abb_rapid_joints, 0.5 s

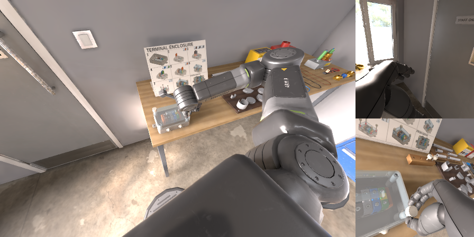R joints 99 60 -114 131 53 -98 130, 374 -305 88, 0 1 -100, 55 -83 0, 17, tips 15 30 124, 25 62 125, 7 62 125, -10 43 56, -22 42 51. L joints 77 121 -30 139 75 -72 102, 294 445 448, 74 -9 -66, -40 -86 -33, 96, tips 15 12 123, 21 -106 124, 4 -106 125, -13 -107 122, -28 -104 102. Torso joints 347. Base. Head -32 50. Camera 59 -40 553, 53 -34 -78, -53 -84 1
T_ROB_R: MoveAbsJ [98.9,60.0,-114.0,131.2,53.2,-98.0,130.0], vmax, fine, tool0;
T_ROB_R: g_MoveTo 17.1;
T_ROB_R: Set_thumb [15.4,29.9,124.4];
T_ROB_R: Set_index [24.8,62.2,125.2];
T_ROB_R: Set_middle [6.7,61.7,125.1];
T_ROB_R: Set_ring [-10.2,42.7,56.0];
T_ROB_R: Set_little [-21.9,41.8,50.9];
T_ROB_L: MoveAbsJ [76.8,121.5,-30.0,139.2,75.4,-71.6,102.0], vmax, fine, tool0;
T_ROB_L: g_MoveTo 96.0;
T_ROB_L: Set_thumb [15.0,12.0,123.1];
T_ROB_L: Set_index [21.1,-105.6,124.2];
T_ROB_L: Set_middle [4.0,-106.2,125.3];
T_ROB_L: Set_ring [-12.6,-106.9,121.5];
T_ROB_L: Set_little [-28.2,-104.4,102.2];
Set_torso [346.8];
Set_base [0.0,0.0,0.0];
Set_head [-32.3,50.5];

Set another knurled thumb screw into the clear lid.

T_ROB_R: MoveAbsJ [98.0,57.5,-112.5,129.2,56.8,-101.7,135.7], vmax, fine, tool0;
T_ROB_R: g_MoveTo 2.0;
T_ROB_R: Set_thumb [17.6,44.6,120.3];
T_ROB_R: Set_index [22.9,53.9,122.6];
T_ROB_R: Set_middle [6.0,54.3,122.6];
T_ROB_R: Set_ring [-10.5,42.2,55.8];
T_ROB_R: Set_little [-21.2,41.0,51.6];
T_ROB_L: MoveAbsJ [76.8,121.5,-30.1,139.3,75.4,-71.5,101.9], vmax, fine, tool0;
Set_base [0.1,-0.2,0.0];
